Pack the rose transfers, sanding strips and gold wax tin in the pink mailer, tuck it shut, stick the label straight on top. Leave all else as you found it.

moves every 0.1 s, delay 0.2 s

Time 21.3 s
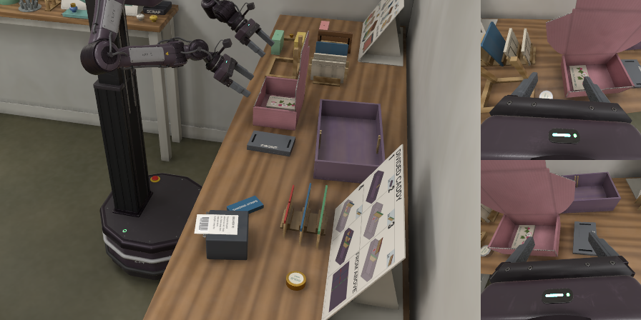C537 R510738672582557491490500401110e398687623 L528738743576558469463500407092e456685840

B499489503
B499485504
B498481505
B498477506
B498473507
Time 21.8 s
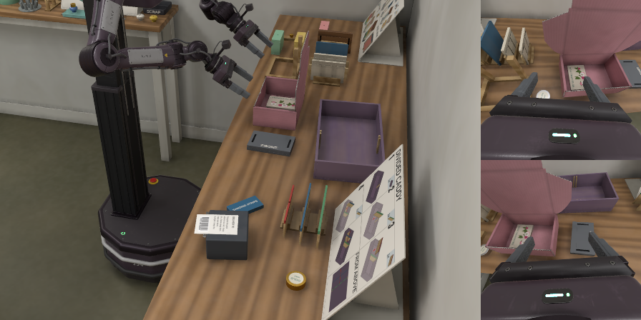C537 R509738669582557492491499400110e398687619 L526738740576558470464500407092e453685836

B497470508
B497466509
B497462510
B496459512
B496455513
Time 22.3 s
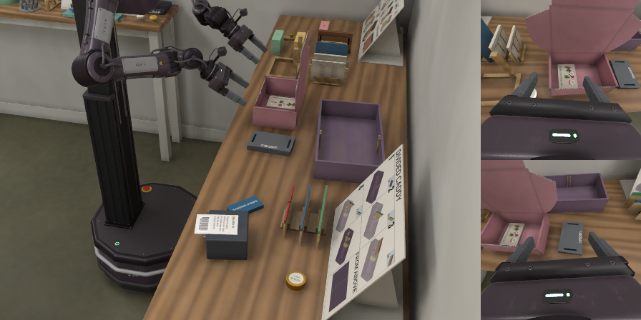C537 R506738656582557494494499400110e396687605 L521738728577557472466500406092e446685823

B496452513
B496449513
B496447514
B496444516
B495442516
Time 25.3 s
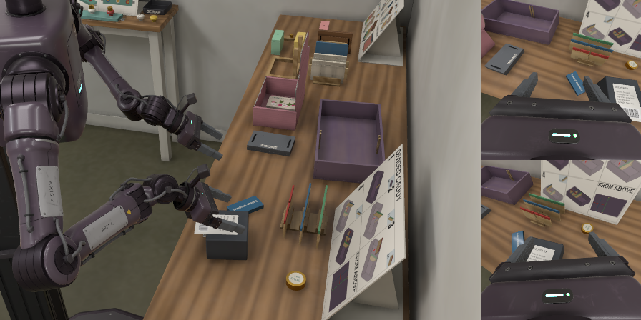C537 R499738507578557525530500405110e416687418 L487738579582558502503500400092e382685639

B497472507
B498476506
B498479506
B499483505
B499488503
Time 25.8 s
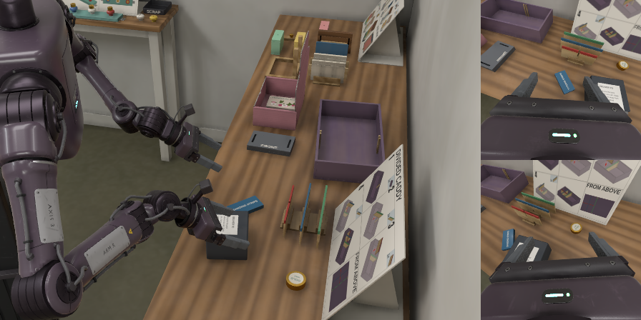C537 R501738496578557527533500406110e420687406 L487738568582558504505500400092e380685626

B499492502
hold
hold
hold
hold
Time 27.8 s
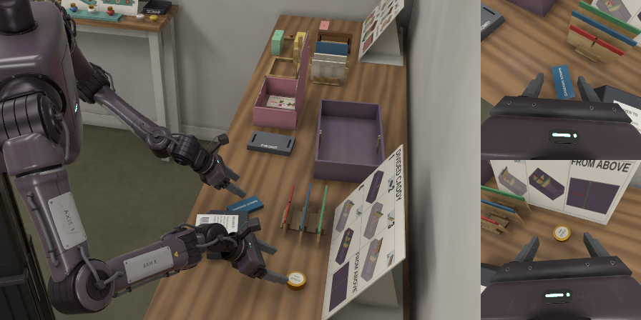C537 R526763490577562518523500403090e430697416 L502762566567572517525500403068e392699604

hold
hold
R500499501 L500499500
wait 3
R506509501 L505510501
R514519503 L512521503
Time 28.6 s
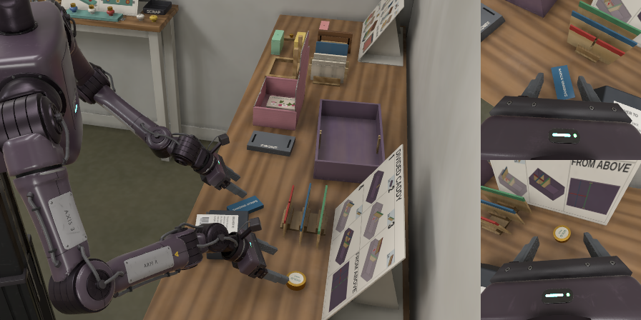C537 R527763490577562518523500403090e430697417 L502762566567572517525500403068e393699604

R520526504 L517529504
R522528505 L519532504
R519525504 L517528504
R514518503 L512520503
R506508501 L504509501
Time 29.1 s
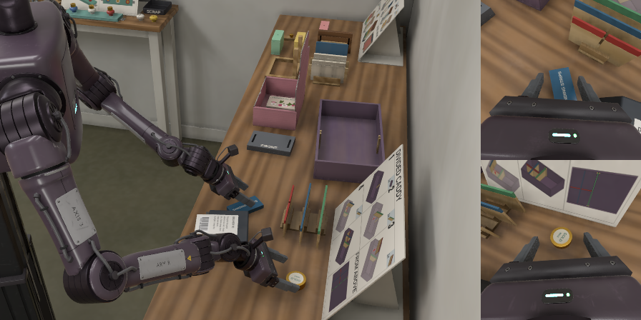C537 R536776492577562518523500403090e436701429 L510776568567572517525500403068e400702596

L500501500
hold
hold
hold
hold
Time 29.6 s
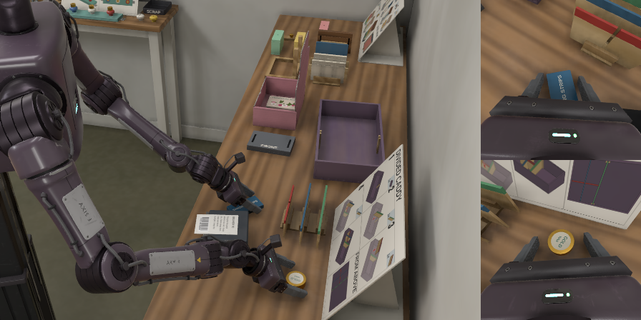C537 R539779493577562518523500403090e437701431 L513779568568572517525500403068e402702595

R499499501500501500460 L499499500500500500475
R499499500500501500460
R499499500500500500460
hold
R499499500
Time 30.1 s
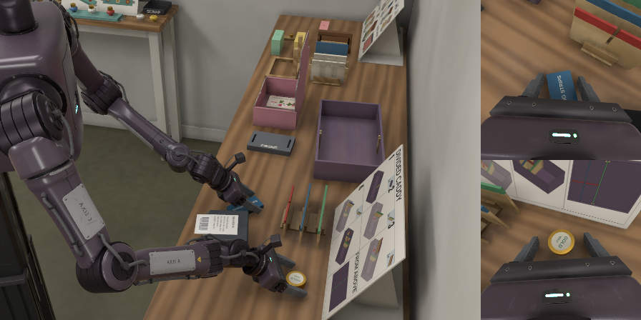C537 R539779493577562518522500402090e437701432 L513779568567572517525500403068e402702595

L499500500
hold
hold
R499499500500500499460 L499500500500500500494
R499499500500500499474
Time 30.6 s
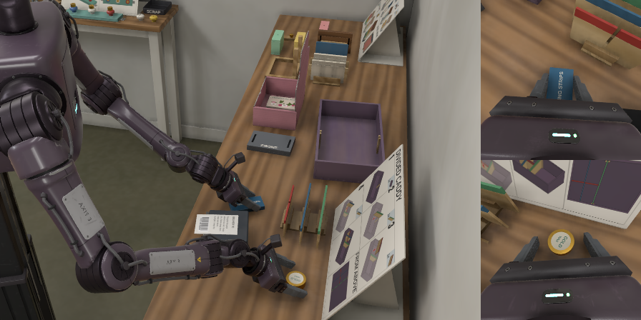C537 R539779493577562518522500403079e437701432 L513779568568572517525500403049e402702595

hold
hold
hold
R499499500500500500494
R498497500 L499497500
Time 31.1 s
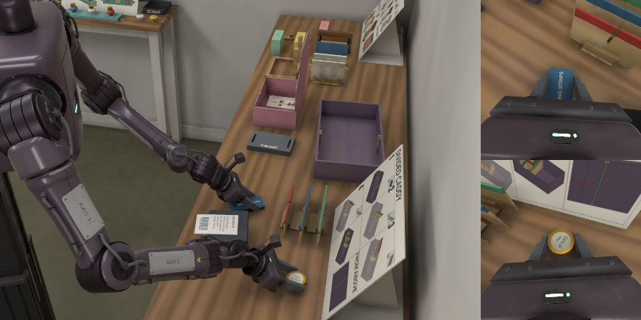C537 R539779493577561518522500403051e437701432 L513779568568572517525500403049e402702595

R497486499 L497486499e495500503
R494474499 L493471499e490498510
R485466499500499500500 L486461498500502498500e484494519
R477462499500498499500 L478458497501504496500
R469463499500497499500e484492473 L472457496501505494500
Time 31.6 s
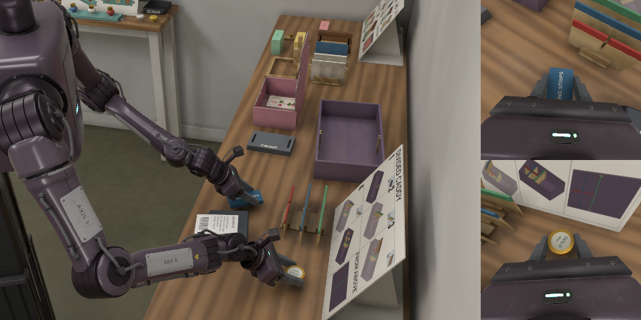C537 R536770493577561518523500403051e435699424 L510769568568571516524500403049e397701600

R464467500500497498500 L469458495501507493500
R462468501501497498500 L467459496501508492500
R463468501501496498500 L468460496501507492500
R463468501500496498500 L473465496501506493500
R463469500500496498500 L478472496501505494500
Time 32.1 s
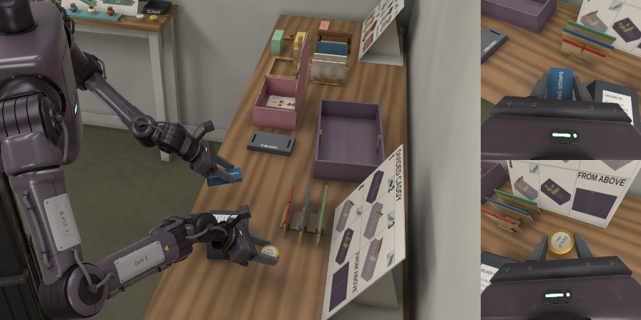C537 R517751493577559524529500404051e426693409 L493746565578562509511499401049e384690616

R468473500 L487484498
R475479500501498499500
R486489500 L500499500
R495497500
hold
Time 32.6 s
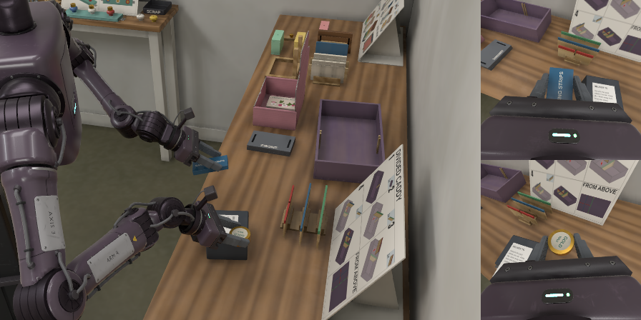C537 R502738493577557528534500406051e422686400 L487738564582558506507500400049e380685620

hold
hold
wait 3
L498500499
hold
hold
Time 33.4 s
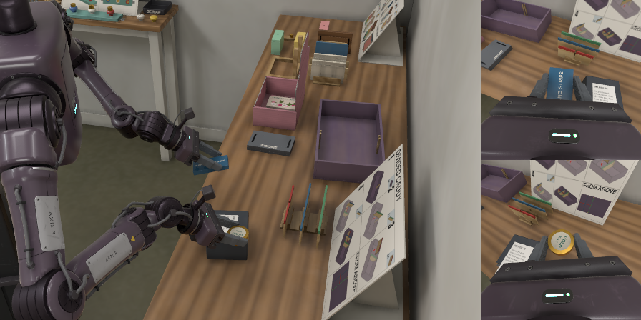C537 R502739493577557528534500406051e422686400 L487738564582557506507500400049e380686620

L499499500
hold
B500501500
B500504499
B501508498
B502513497
B502517495
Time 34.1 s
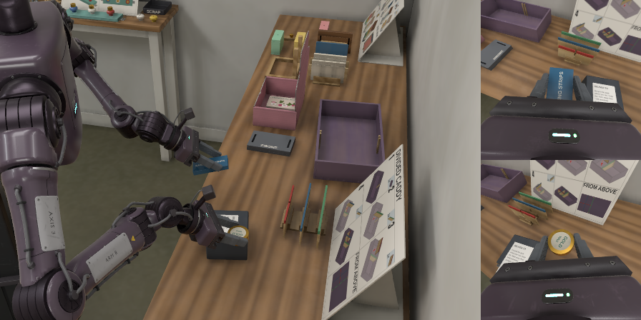C537 R502739493577557528534501406051e422686401 L487738565582558506507500400049e380685621

R499499502 B502521494
B502525494
B503529493
B504532491
B504536490
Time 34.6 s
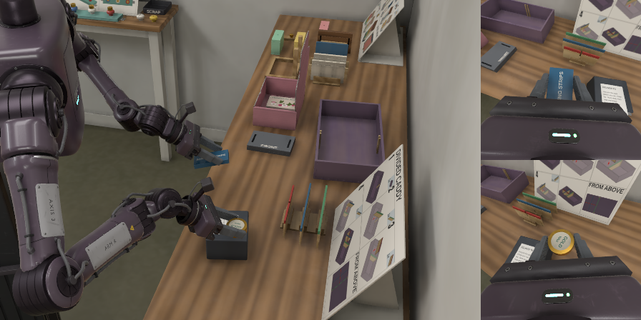C537 R501739502578557526532500405051e418686413 L487738574582558504505500400049e382685634

B504540489
B505543488
B505546488
B505550487
B506553486
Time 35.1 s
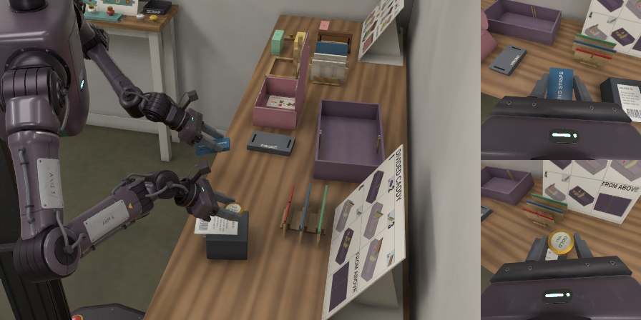C537 R498739518579557523528500404051e412686434 L488738591582558500501500400049e385686656

B507555485
B507557485
B506559484
B507561484
B507562483
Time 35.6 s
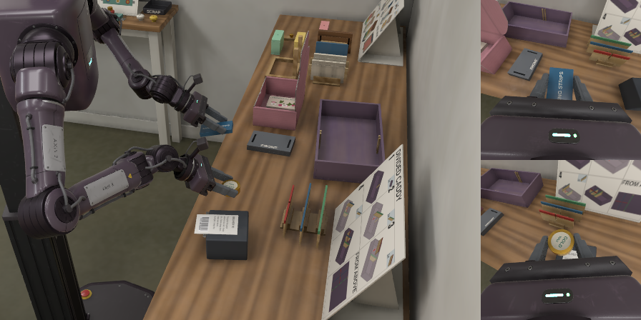C537 R497739542580557518522500402051e405686463 L490739615582558496495500400049e392686687

B507564483
B508565483
B508566483
B508567482
B508567482
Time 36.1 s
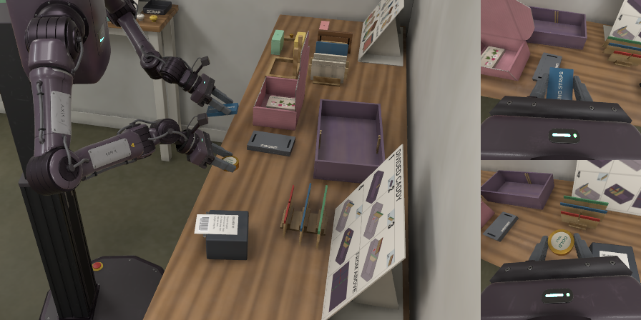C537 R496738570581557513516500401051e400686497 L495738643581557490488500401049e401685721

B508567482
B507567482
B507566482
B508565483
B508565483
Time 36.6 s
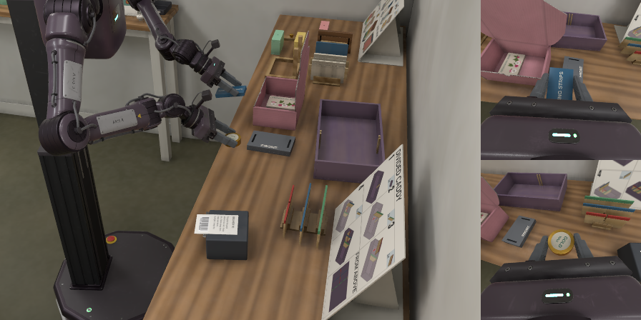C537 R497738596581557508510500400051e397686526 L501739669580558485482500402049e411685749

B507564483
B507562483
B507559484
B507557485
B506555485
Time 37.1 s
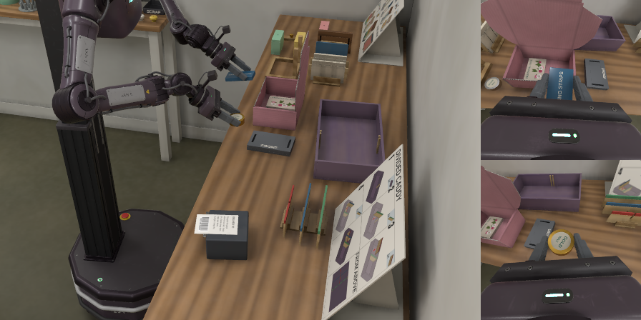C537 R501738626582557502502500400051e396686566 L509739699579557480475500403049e427685788

B506553486
B506550487
B505547488
B504544488
B504541489
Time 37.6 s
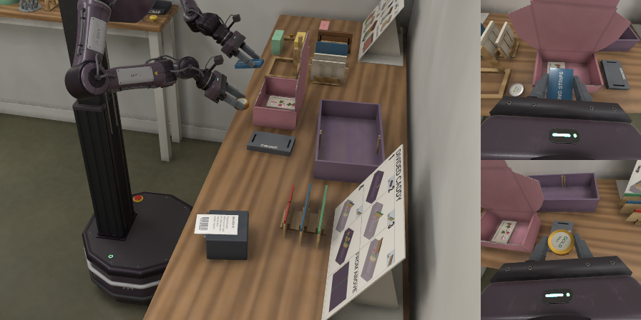C537 R505738647582557498497500400051e397686589 L517739719578557476470500404049e437685810

B504537490
B504533491
B504529492
B503526493
B502522494
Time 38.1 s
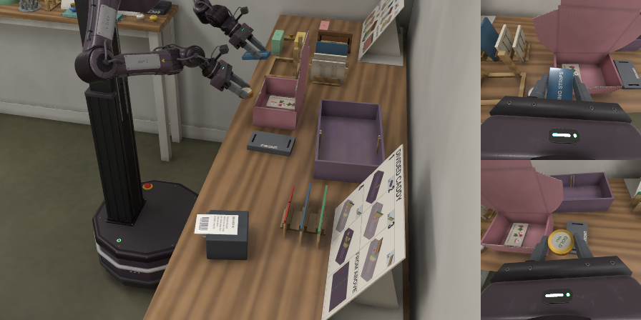C537 R508738665582557494493500400051e398686613 L524739737577557472466500406049e449685832

B502518495
B501514497
B501509498
B500505499
hold
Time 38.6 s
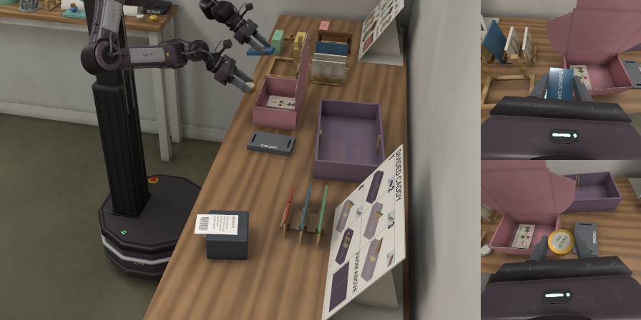C537 R511738673582557493491500400051e399686622 L527739744576557471465500407049e454685840

hold
hold
hold
hold
R502499487500492499500 L501502487500499501500
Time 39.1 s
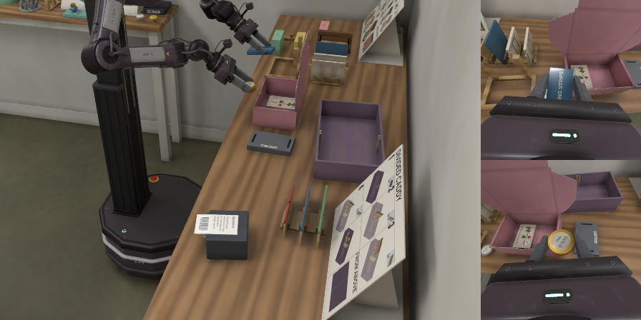C537 R510739673582557493491500400051e399686623 L527738744576557471464500407049e454685840

R504499473499483499500 L504504471501498503500
R503500466500480501500 L506506458502497504500
R502500467501481501500 L506508451502496505500
R500500480501488501500 L507508450501496505500
R498499494 L506507452501496505500
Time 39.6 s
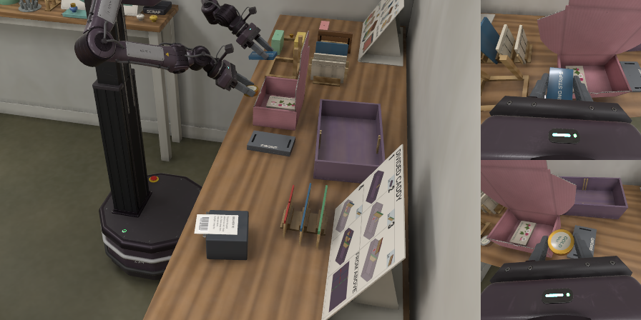C537 R513738662581557511514500401050e398668611 L530741731575561474468500405049e458697823

R498498502 L506507454501497505500
L507507454501497505500
L507509455502497505500e508505443
L509512457502497504500e503502445
L515520468501498503500
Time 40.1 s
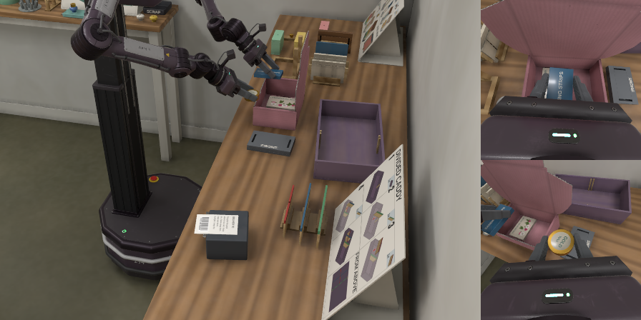C537 R513738659580557517521500402050e398666610 L535746704570569481475500403049e466703793

L520528480500499502500
L521536491499500502500
L518540497500500503500
L512542501500500504500
L506539501500500505500
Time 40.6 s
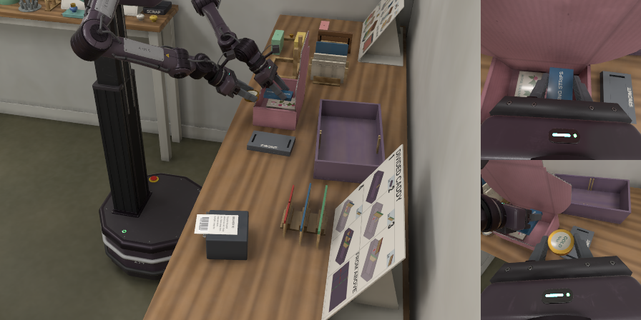C537 R513739659580557517521500402050e398666610 L545761690566573485478501403049e466702773

L502531501500500504500
L500522502
L499512503
hold
hold
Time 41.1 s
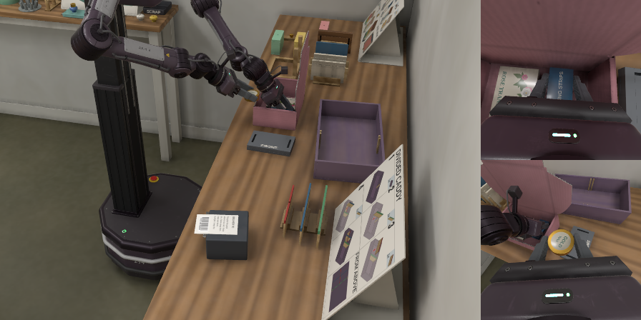C537 R513739658580557517521500402050e398666610 L548778689562577486478500402049e466700765

hold
hold
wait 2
R500499502
hold
hold
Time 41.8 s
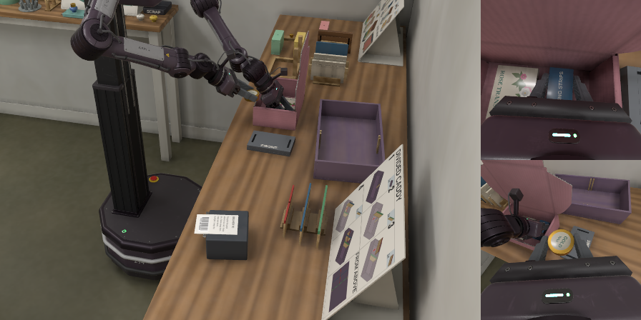C537 R513739659580557517521500402050e398666610 L548778689563577486478500402049e466699765

hold
L499501503501500501514
hold
hold
hold
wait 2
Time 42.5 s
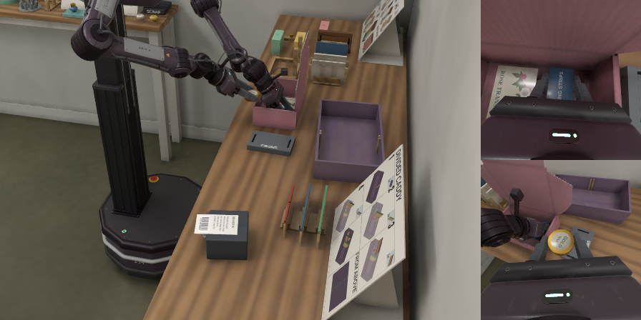C537 R513739659580557517521500402050e398666610 L547779689562577486478500402052e466699765

L499491502
L499477502
L496467503499500498500
L491464504498500495500
R502499508499501500500 L485463506498500491500
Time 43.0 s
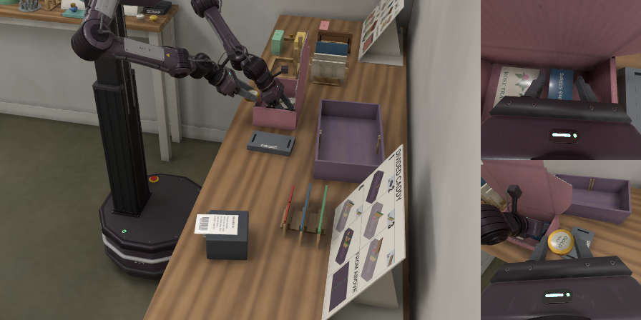C537 R513739659580557517521500402050e398666610 L547772689562577486478500402063e466701770

R509501520499504500500 L478460509497501488500
R515502531500507501500 L476464519497503488500
R520503540500509501500 L482472533498505490500e501501547
R522504545500510501500 L490480543498507494500
R523503545500510501500 L496486549499509497500
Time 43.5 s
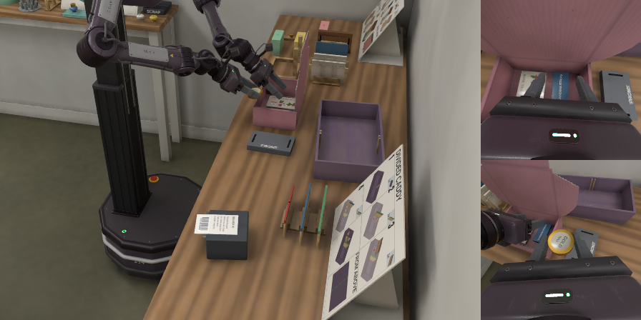C537 R517739666581558512515500401050e401675614 L539754694573565481475500403063e467703785

R522504544500510501500 L498488551499510498500
R522504544500510501500 L498489551499510498500
R521504544500510501500 L498489551499510498500
R521504543499511501500 L498489550499510499500
R521505541499510501500 L498489550500511499500
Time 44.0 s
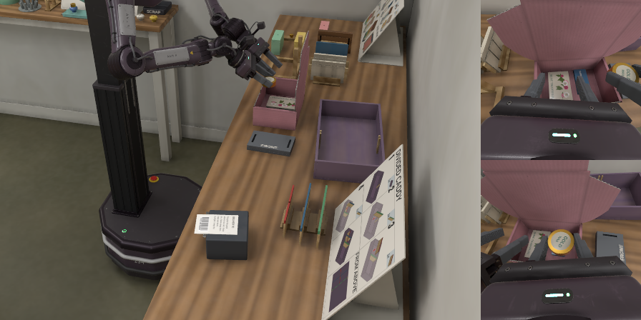C537 R529742690580560497496501400050e417698636 L536746720573560467460500408063e463698819

R520507537500508502500 L498489550500511499500
R521513526501506503500 L497490546499510499500
R523521512501504504500 L497491538499508499500
R522530501502502506500e509502530 L498494525500505499500
R520538495502501507500e506501527 L499497510
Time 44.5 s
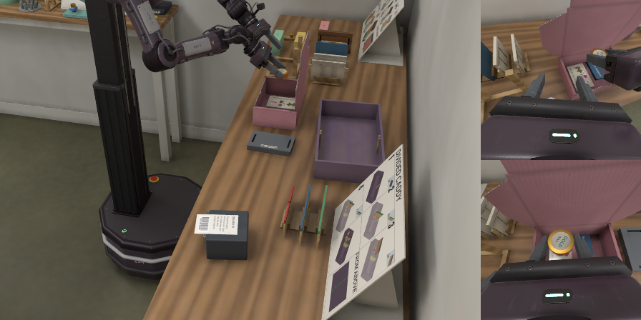C537 R543748712576563483479499402050e439703664 L535740749566558452441500419063e457671850

R514542494502500508500e507499524
R508541496503499507500 L499499499500500500500
R503535498502499505500
R499527498501500503500
R498516498
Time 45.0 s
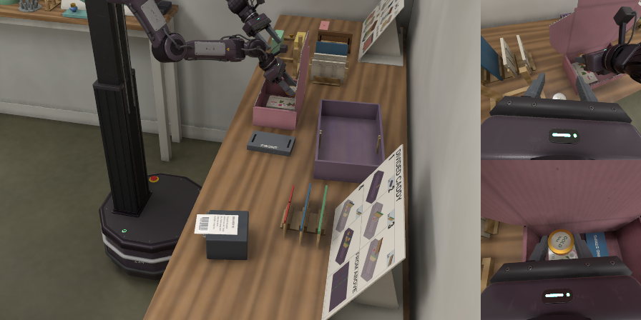C537 R552769711566573484478499403050e443702676 L534739754565557450439500421063e457668851

R497507498
R498501498
hold
hold
hold
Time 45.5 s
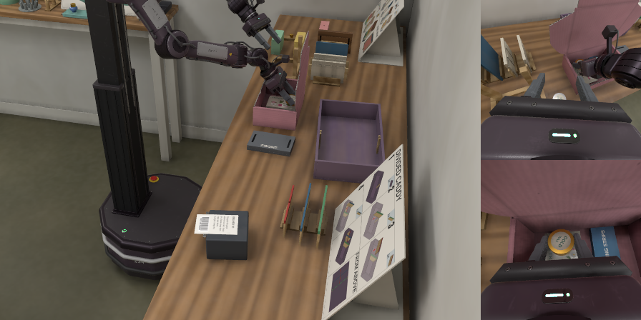C537 R552775711565574485478500403050e444702678 L534738754565557450439500421063e457668851

hold
L499499498
L500499498
hold
L499499499
hold
hold
R498501498500500500525 L499499499500500500512
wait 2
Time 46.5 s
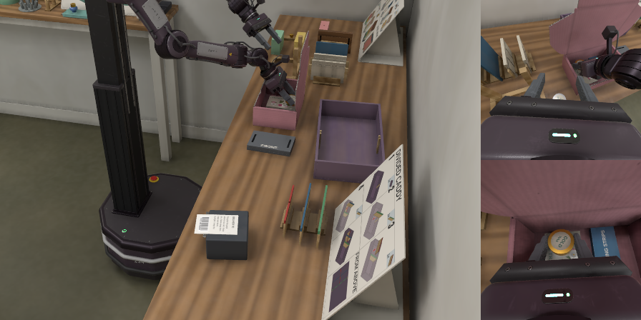C537 R552775711565574485478500403050e444702678 L535738754565557450439500421063e457668851

hold
hold
hold
R499491500 L503498498502504500500
R498478499 L511495495504511501500
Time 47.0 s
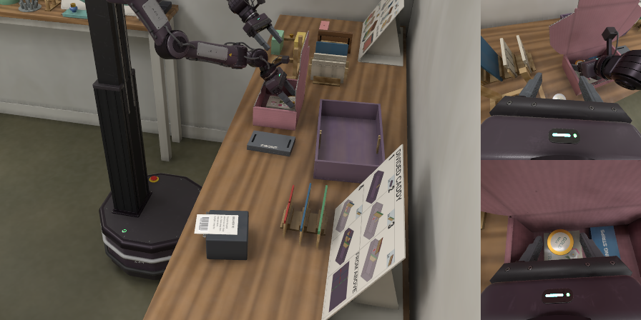C537 R552775711565574485478500403075e443702678 L535738753565557450439500421075e457668851

R496468499500500499500 L520492492505517503500
R492465501500500497500 L524491491506521504500
R485463503498500493500e490503484 L526490491507524504500
R477462504497500490500 L526490492508524504500
R474465500498498491500 L525489493508524505500
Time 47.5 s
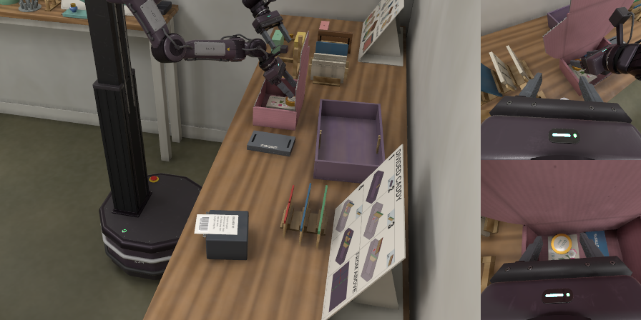C537 R551763711567573485478500403075e441703671 L543736751550563440422502438075e463667849

R477470490498495493500 L523490493507523505500
R482476476499492497500 L522493490506520504500
R486481464499487500500 L517501487506516503500
R488483458499484502500 L511508484504511502500
R488484457499483502500 L505515482502506501500
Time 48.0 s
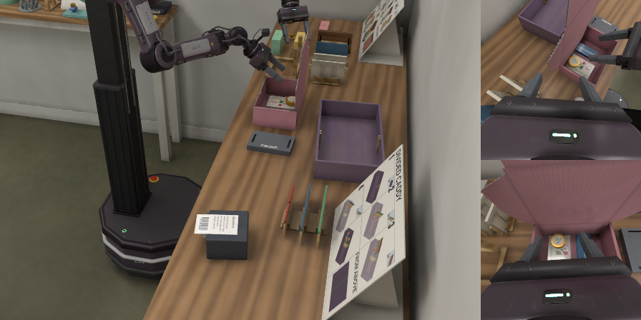C537 R539745706577563490488499401075e429702650 L559731746514574435402501479075e488667829

R489486460499483502500e468492474 L502519483
R490489464499483503500e477491480 L501521484501500499500
R492490463499482503500 L500516487
R494489458498479504500 L500507494
R495490454498476505500
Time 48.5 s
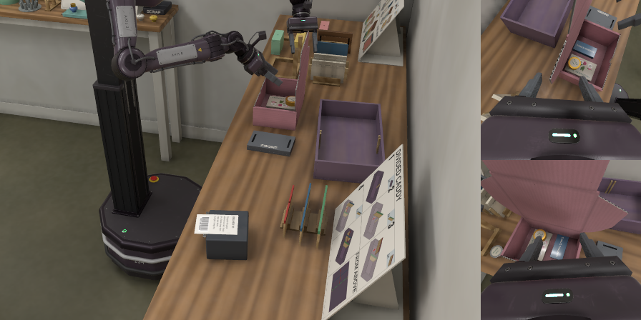C537 R534738686574566510516497401075e414698636 L562740737508577436401500488075e493669818

R496490455499474505500
R499491461499475505500
R504491469499478505500
R509492478499480504500
R512493484499481503500
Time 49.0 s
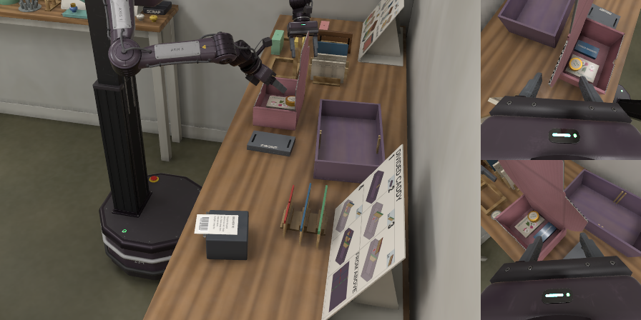C537 R533733661556573540561497421075e422683621 L562742736508577437401500487075e493670817

R514496491499482503500
R514500499499485503500
R512507506499490502500e535484508
R510516513e524489507
R509521515e517499511
